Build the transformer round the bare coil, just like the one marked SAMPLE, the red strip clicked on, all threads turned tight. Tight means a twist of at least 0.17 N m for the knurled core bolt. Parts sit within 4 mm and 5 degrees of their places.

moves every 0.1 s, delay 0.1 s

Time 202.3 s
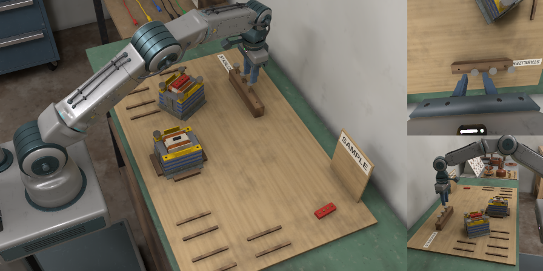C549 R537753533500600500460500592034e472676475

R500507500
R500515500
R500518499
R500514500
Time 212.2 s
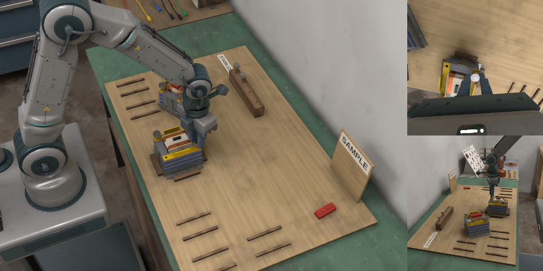C549 R496755468500600500567500426020e432637451

R500500500500500500500
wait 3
R500500499499474500510
R500501498499449500507
R500501499500436500500
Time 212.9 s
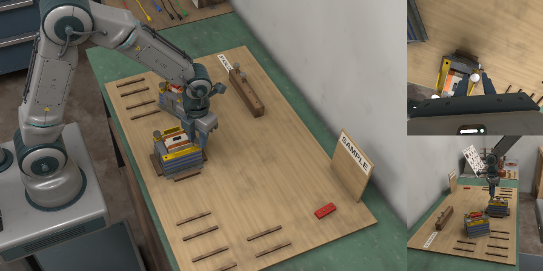C549 R496755468500600499588500452027e433637450

R500500500500436500500
R500500500500436500500
R500500500500436500500
R500500500500436500500
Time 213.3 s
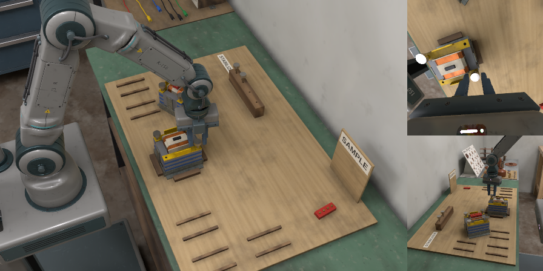C549 R496756468500600500592500538027e434637447

R500500500500436500500
R500500500500435500500
R500500500500435500500e504501487
R500500500500436499500
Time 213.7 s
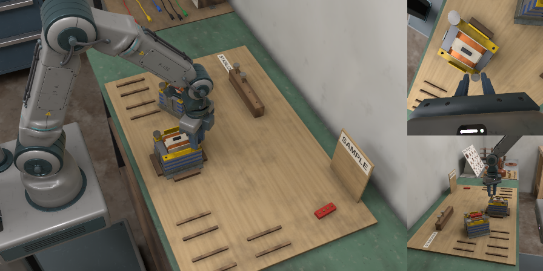C549 R496756468500600500527500596027e435638443

R500500500500436500500
R500500501500436500500
R500500501500436500500
R500500499500436499500
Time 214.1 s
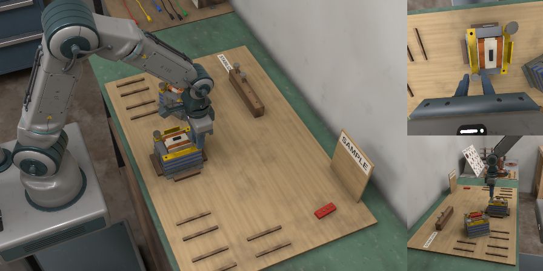C549 R496756468500600500442500581027e437638439

R500500500500436500500
R500500500500436500500
R500500500500436500500e506503484
R499500500500436499500
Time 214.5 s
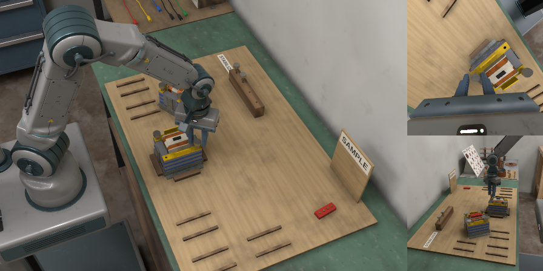C549 R496756468500600500400500505027e439639434

R500500500500436499500
R500500500500436500500
R500500500500436500500
R500500500500436500500
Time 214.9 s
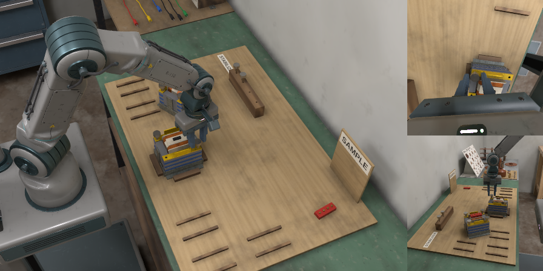C549 R496756468500600500433500425027e441641427

R500500500500444499485e509508479
R500500500500485500500
R500500500500532500500
R500500500500559500500
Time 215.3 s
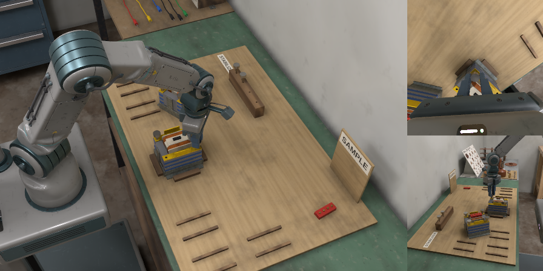C549 R496756468500600500455500411021e443642424

R500500500500565500500
R500500499500565501500
R500500499500565500500
R500500499500564500500
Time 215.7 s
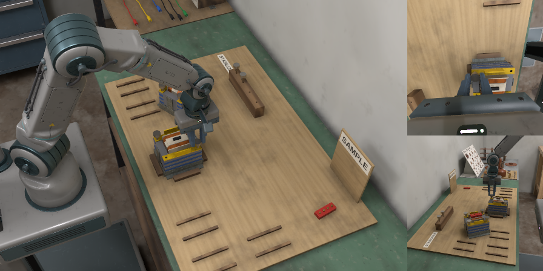C549 R496756468500600501402500481021e439639432

R500500499500564501500
R500500499500564501500
R500500499500565501500
R500500499500565501500
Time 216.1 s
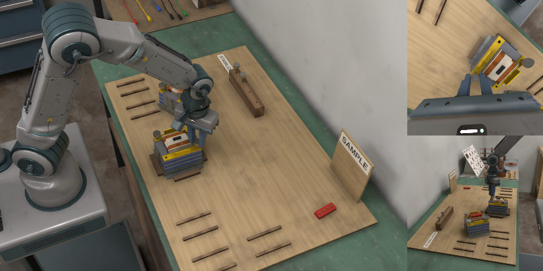C549 R496756468500600501424500565021e437638438

R500500499500564501500
R500500499500564501500e498500508
R500500499500564501500
R500500499500564501500
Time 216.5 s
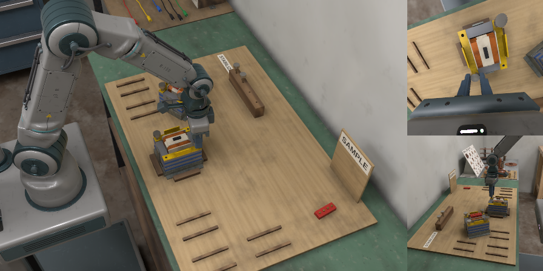C549 R496756468500600500503500600021e435638442

R500500499500564500500
R500500499500565500500
R500500499500565500500
R500500499500564500500
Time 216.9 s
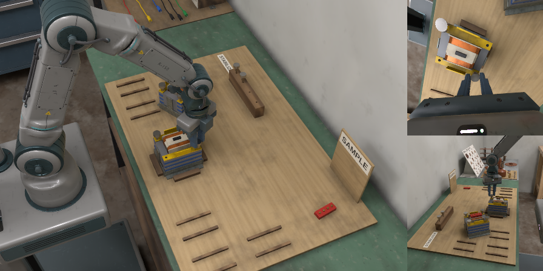C549 R496756468500600500580500560021e434637446

R500500499500564500500
R500500499500564501500
R500500499500564501500
R500500499500564501500
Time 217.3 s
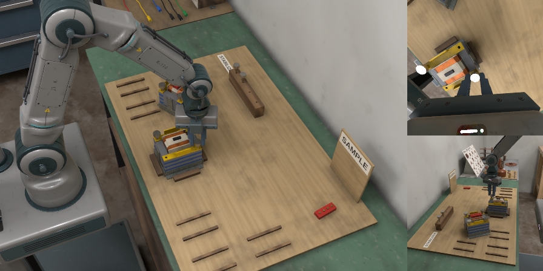C549 R496756468500600500597500475021e433637450

R500500499500560500500e499500505
R500500499500540500500
hold
hold
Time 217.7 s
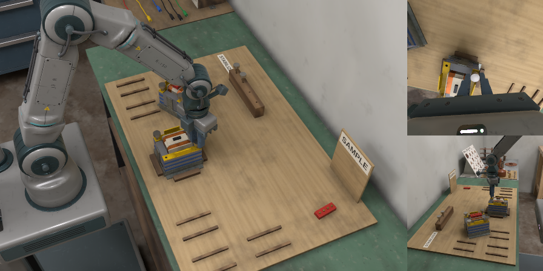C549 R496756468500600500567500426021e433637452

hold
R501500499500475500510
R501499499500450500507
R500499499500436500500
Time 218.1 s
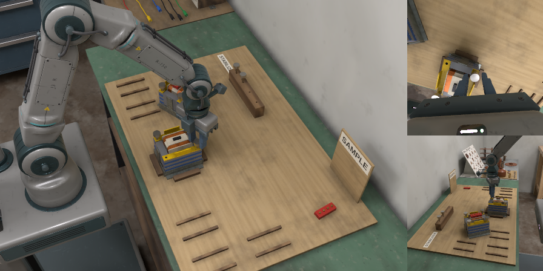C549 R496756468500600500587500451028e433637450

R499500500499435500500
R499500501500435499500
R500500501500436500500
R500500500500436500500
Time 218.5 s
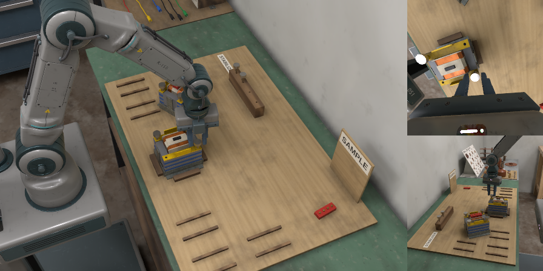C549 R496756468500600500593500538028e434637447

R500500500500436500500
R500500500500435500500
R500500500500436500500
R500500500500436500500e504501487
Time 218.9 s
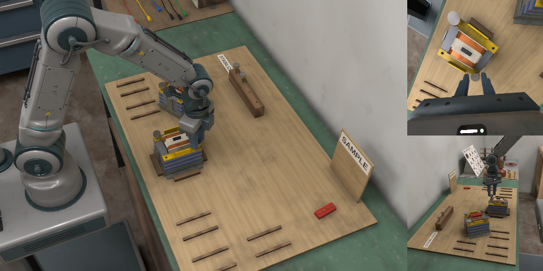C549 R496756468500600500528500596028e435637444

R500500500500436500500
R500500499500436499500
R500500500500436499500
R500500500500435500500
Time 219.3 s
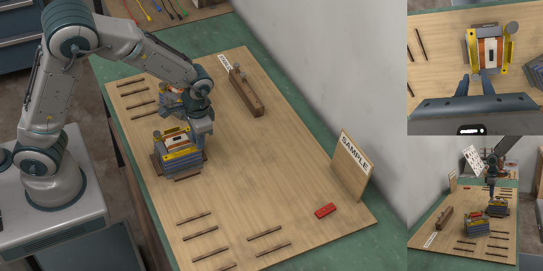C549 R496756468501600500442500582028e436638439

R500500500500435500500
R500500500500436500500
R500500500500436499500
R500500501500436500500e507504483
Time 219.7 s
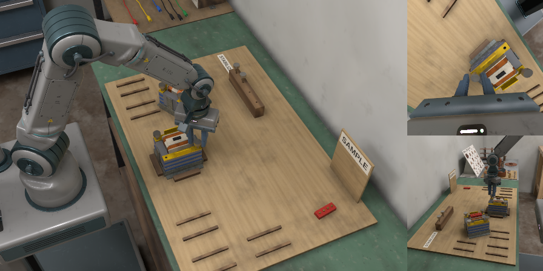C549 R496756468500600500400500506028e438639434

R500500500500436500500
R500500500500436500500
R500500500500436499500
R500500501500436499500
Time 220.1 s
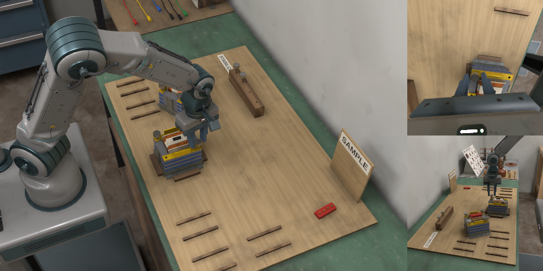C549 R496756468500600500433500425028e441641427

R500500500500444500485
R500500500500485500500
R500500500500532500500
R500500500500559500500
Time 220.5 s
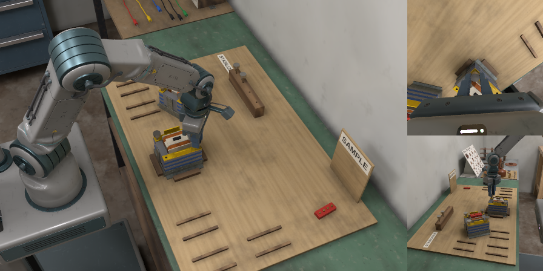C549 R496756468500600500455500411021e442642425

R500500500500565500500
R500500500500565500490e493495515
R500500500500564500500
R500500500500564500500
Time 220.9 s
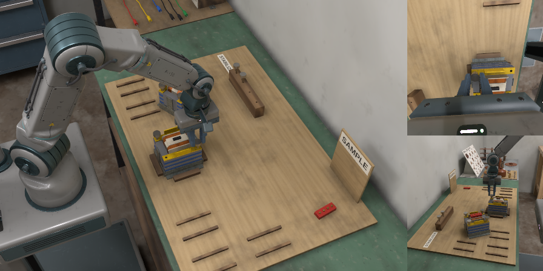C549 R496756468500600500402500480020e439639432

R500500500500565501500
R500500500500565501500
R500500500500564501500
R500500500500564500500
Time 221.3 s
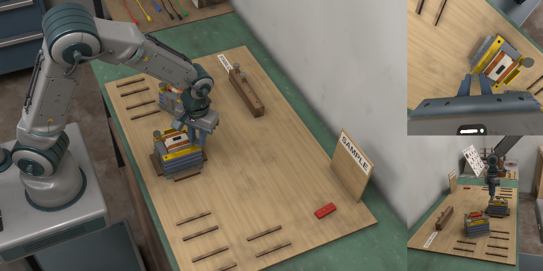C549 R496756468500600500424500565020e437638438

R500500500500564500500
R500500500500564500500
R500500500501564500500
R500500500501565500500
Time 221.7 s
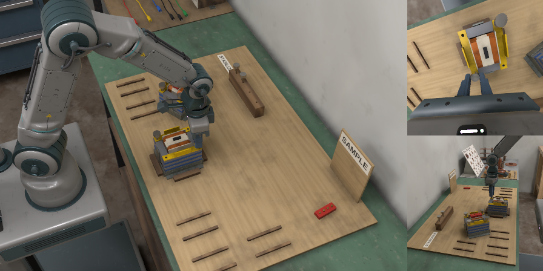C549 R496756468501600500503500600020e435638443

R500500500501565501500
R500500500501564501500
R500500500501564500500e498500506
R500500500500564500500
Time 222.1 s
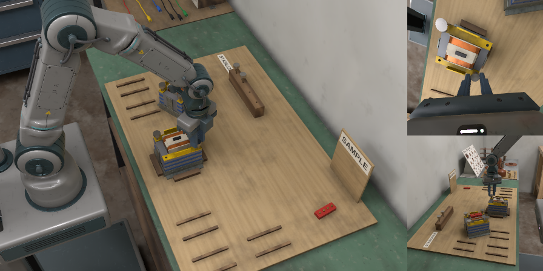C549 R496756468500600500580500560020e434637446

R500500500500564500500
R500500500500564500500
R500500500500564500500
R500500500500565500500
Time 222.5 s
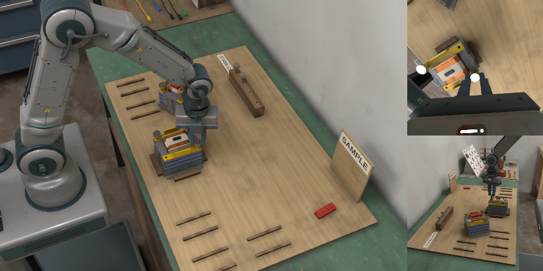C549 R496756468500600500597500475020e433637450

R500500500500561500500
R501500501500539500500
R501500500500516500500
hold
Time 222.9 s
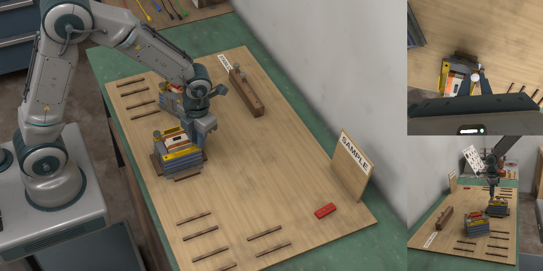C549 R496756468500600499567500426020e432638453

hold
R501500500500474500510
R501500500500449500508
R500500500500436500500
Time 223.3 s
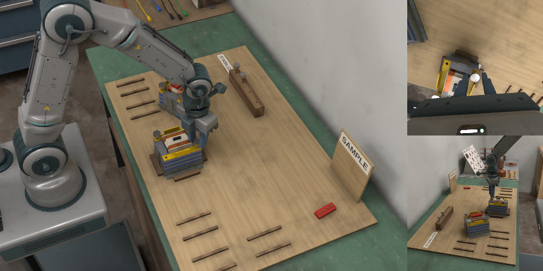C549 R496756468500600499587500451030e433638452

R500499500500436500500e503499487
R500500500500436500500
R500500499500436500500
R499500500500436500500
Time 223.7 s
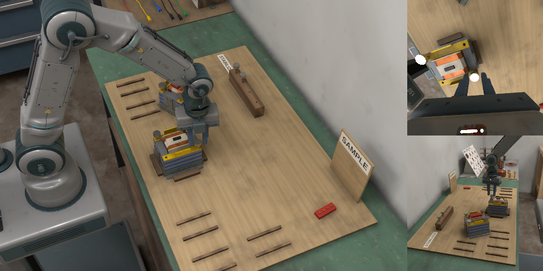C549 R496756468500600499593500538028e434637447

R500500500500436500500
R500500500500436500500
R500500500500435500500
R499500500500435500500
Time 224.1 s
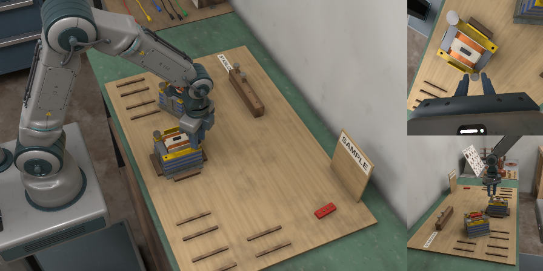C549 R496756468500600500528500596028e435638444

R500500500500436500500
R500500500500436500500
R500500500500436500500e505502486
R500500500500436500500
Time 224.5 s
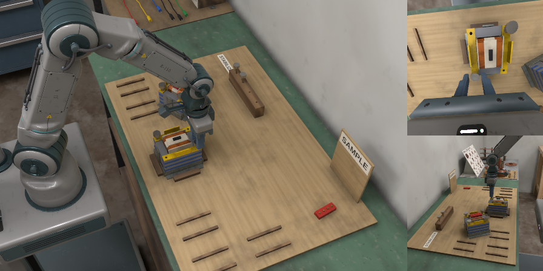C549 R496756468500600500442500582028e437638439

R500500499500436500500
R500500500500436499500
R500500500500436499500
R500500500500435500500
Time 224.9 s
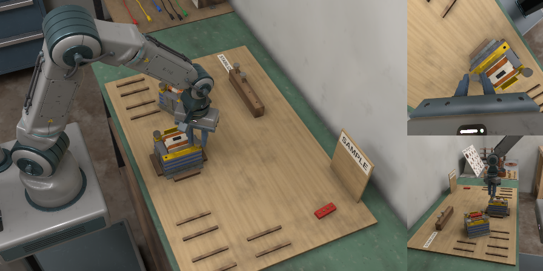C549 R496756468500600500400500506028e438639434

R500500500500435500500
R500500500500436500500e507505481
R500500500500436500500
R500500500500436500500
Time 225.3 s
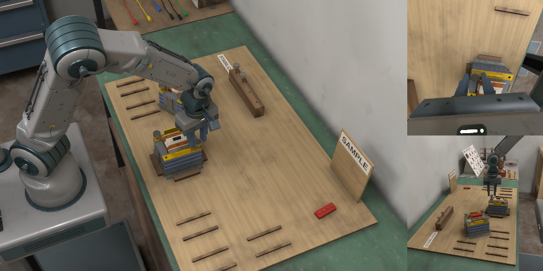C549 R496756468500600500434500425028e441641427

R500500500500444499484
R500500500500486499500
R500500500500532500500
R500500500500559501500
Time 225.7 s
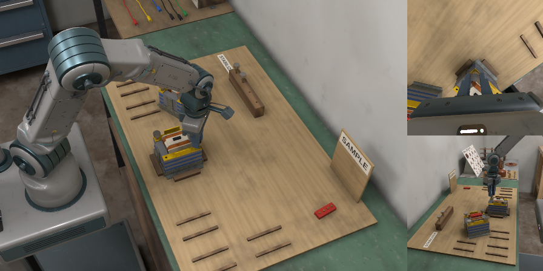C549 R496756468500600500454500411020e442642425

R500500500500565500500
R500500500500565500490
R500500500500564500500
R500500500500564500500
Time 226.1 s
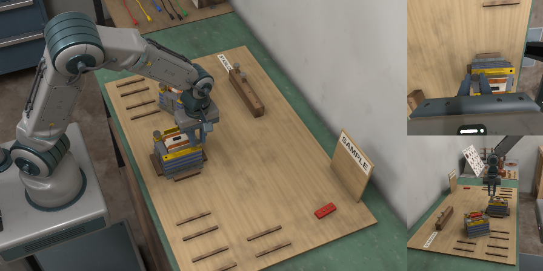C549 R496756468500600500402500481020e439639433

R500500500500564500500
R500500500500564500500e496498510
R500500500500564500500
R500500500501564500500
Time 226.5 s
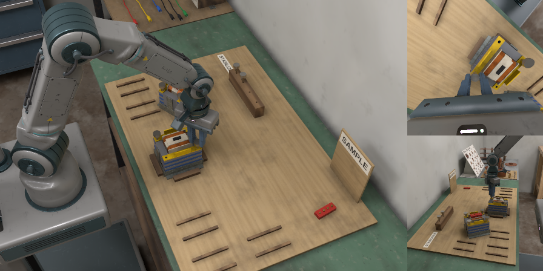C549 R496756468500600500424500565020e437638438

R500500500501564500500
R500500500500565501500
R500500500500565501500
R500500500501564501500
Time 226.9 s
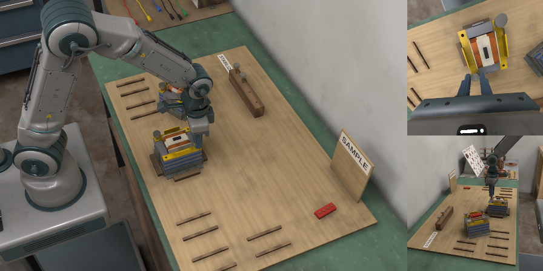C549 R496756468500600499503501600020e435638443

R500500500501564500500
R500500500500564500500
R500500500500564500500
R500500500500564500500
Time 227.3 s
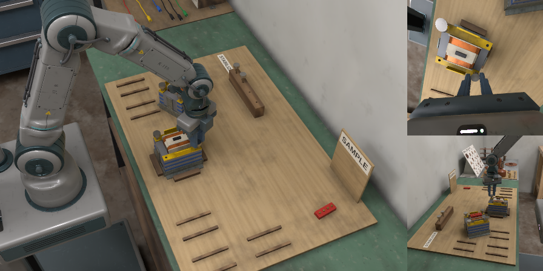C549 R496756468500600500580500560020e434638447

R500500500500565500500
R500500500500565500500
R500500500500564500500e499500505
R500500500500564500500
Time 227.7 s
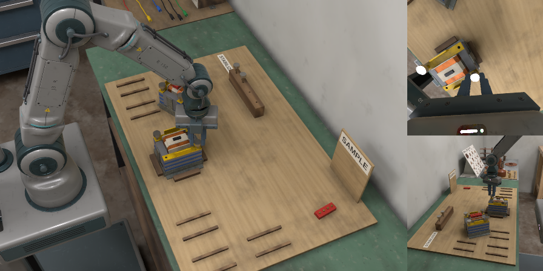C549 R496756468500600499597500475020e433637450

R500500500501560500500
R500500500500540500500
hold
hold
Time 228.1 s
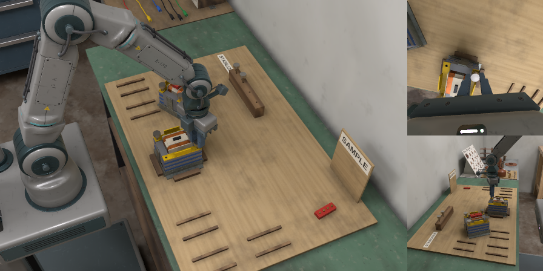C549 R496756468500600499567500426020e433638452

hold
R500499500500500500510
R500499500500500500509
hold
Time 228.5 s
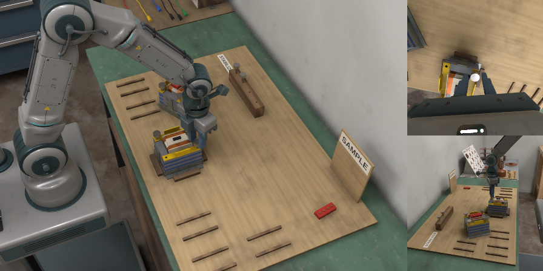C549 R496755468500600500567500426029e432637452

hold
R501496501500499500500
R501488502500498500500
R504484508500491500500
R509487519500480500500
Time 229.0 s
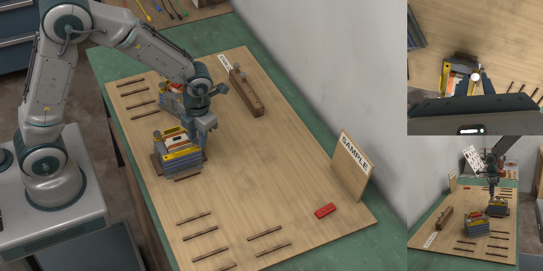C549 R496753469500600499569500427029e431637452

R516494533500466500500
R522497545500453500500
R525496552500445500505
R526496555501442500500
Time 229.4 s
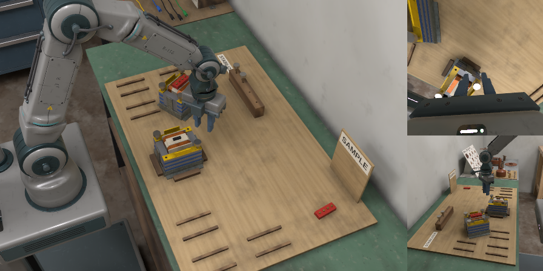C549 R503750483500600499596500472031e438641456

R526496556501441500500
R526496556501441500500
R526496556500441499500
R527497556501441499500e534529516
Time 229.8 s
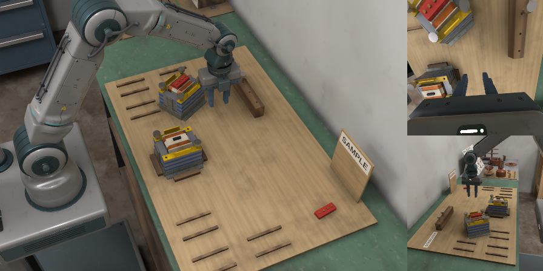C549 R514748506499600500586501551034e450649463

R526500556501441499500e536534517
R527505555501441500500
R526509554500443499500
R524513552501446499500
